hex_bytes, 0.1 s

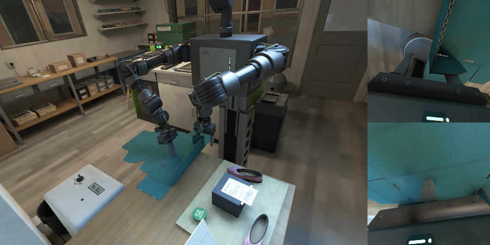R -114 663 791, 23 93 -28, 56 11 82, 0. L 67 649 847, 0 100 -1, -84 0 54, 73. Base. Camera 1500, -4 52 86, 100 8 0

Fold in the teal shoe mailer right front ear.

800800800800800800FFF8998047FF800800800894800800800
